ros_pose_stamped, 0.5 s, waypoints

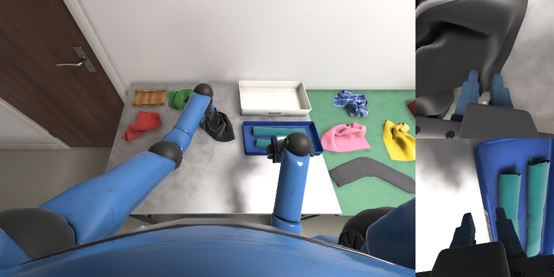R 428 -262 93, 34 1 -94, 94 2 34, 31. L 618 16 14, 0 0 -100, -75 66 0, 19. Base. Head 0 60. Camera 96 0 785, 50 0 -87, 0 -100 0
right_pose: {position: {x: 0.4275, y: -0.2624, z: 0.0931}, orientation: {x: 0.690, y: 0.703, z: 0.124, w: 0.121}}
right_gripper: {position: 0.0305}
left_pose: {position: {x: 0.6175, y: 0.0157, z: 0.0137}, orientation: {x: 0.410, y: -0.912, z: 0.000, w: 0.002}}
left_gripper: {position: 0.0189}
base: {forward: 0.0000, left: 0.0000, turn_left: 0.000}
head: {pan: -0.001, tilt: 1.050}

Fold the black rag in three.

right_pose: {position: {x: 0.4281, y: -0.2624, z: 0.0928}, orientation: {x: 0.690, y: 0.703, z: 0.124, w: 0.120}}
left_pose: {position: {x: 0.6203, y: 0.0135, z: 0.0114}, orientation: {x: 0.410, y: -0.912, z: 0.001, w: 0.002}}
left_gripper: {position: 0.0082}
